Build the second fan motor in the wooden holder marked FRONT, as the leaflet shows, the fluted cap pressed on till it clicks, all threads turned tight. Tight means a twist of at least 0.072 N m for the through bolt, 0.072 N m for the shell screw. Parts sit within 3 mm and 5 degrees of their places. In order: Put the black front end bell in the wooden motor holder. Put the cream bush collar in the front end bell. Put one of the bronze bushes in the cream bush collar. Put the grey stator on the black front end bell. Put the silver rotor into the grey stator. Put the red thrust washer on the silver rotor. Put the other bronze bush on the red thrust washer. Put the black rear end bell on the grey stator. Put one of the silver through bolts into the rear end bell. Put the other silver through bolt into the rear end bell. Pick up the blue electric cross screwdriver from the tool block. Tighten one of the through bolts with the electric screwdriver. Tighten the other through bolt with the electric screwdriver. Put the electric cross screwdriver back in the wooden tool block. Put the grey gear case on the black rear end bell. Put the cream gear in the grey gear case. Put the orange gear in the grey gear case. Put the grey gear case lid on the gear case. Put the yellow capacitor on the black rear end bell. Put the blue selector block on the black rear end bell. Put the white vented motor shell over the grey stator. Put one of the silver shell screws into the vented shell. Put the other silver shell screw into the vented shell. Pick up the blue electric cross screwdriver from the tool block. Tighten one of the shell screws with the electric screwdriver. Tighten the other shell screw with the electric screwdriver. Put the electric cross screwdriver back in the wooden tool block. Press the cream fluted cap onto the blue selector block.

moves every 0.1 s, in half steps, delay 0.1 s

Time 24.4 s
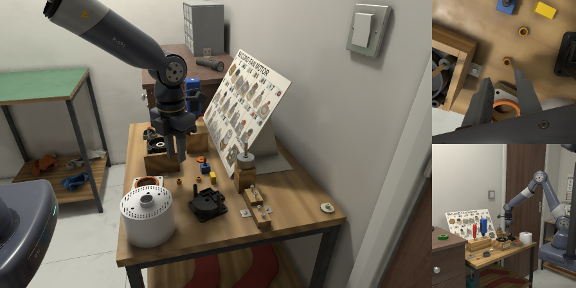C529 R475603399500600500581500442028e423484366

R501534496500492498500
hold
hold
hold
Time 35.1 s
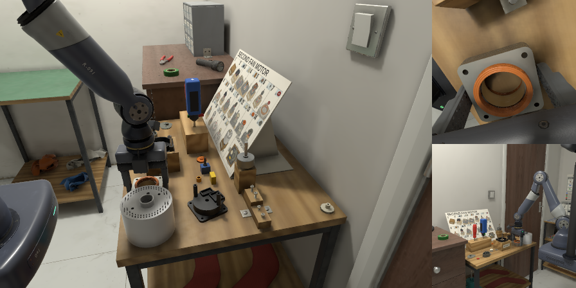C529 R457617387500600500599500510076e423484366

R500500498
hold
R500498498
R500486498
R500470500
R499442504500498500500
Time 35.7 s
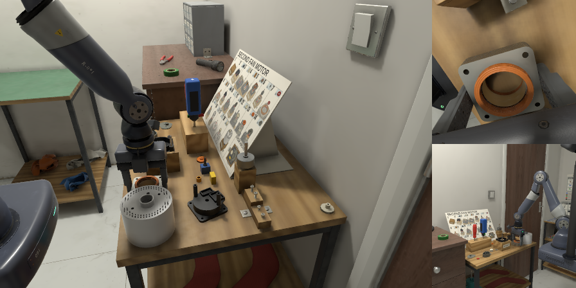C529 R457616387500600500599500510076e422484365

R501414512500496500500
R503404530500492500500
R503408551500492500500
R505422577500490500500
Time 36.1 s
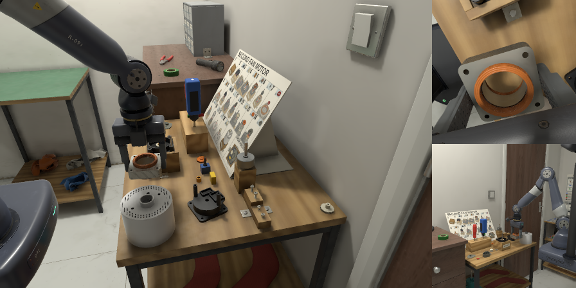C529 R457602390500600499599500513076e412478360

R507438593502490500500
R509452603502490500500
R507464597500492502500
R507482578500494502500
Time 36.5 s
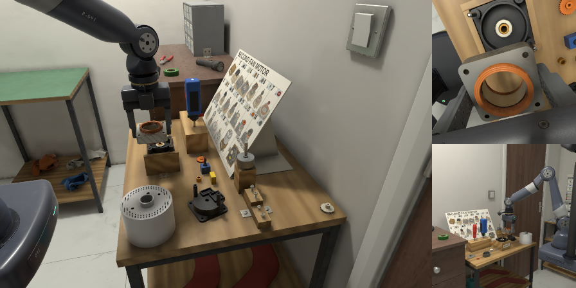C529 R459588411500600499598500521076e409478364

R504496552
R502510526
R502516508
R500510498
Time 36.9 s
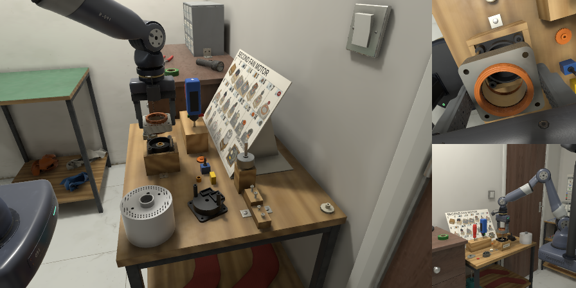C529 R460589422499600499597501523076e412481371

hold
hold
hold
R500496498
R500500498
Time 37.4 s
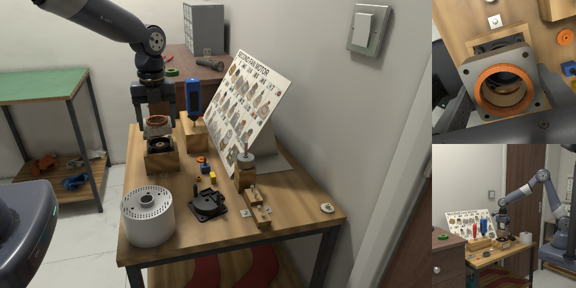C529 R460590422499600499597501523076e413482372

R500502498502500498500
R500502498
R500500498
R500500498
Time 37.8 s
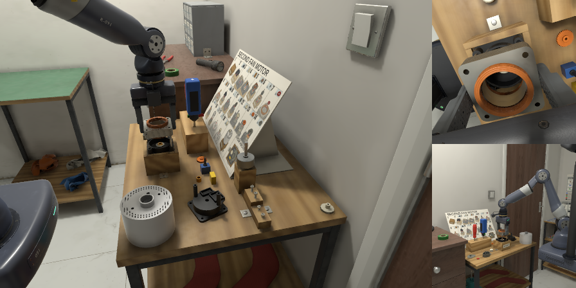C529 R460591422500600500597500523076e413482372

R500500498
R500500498
R499500496
R499502496
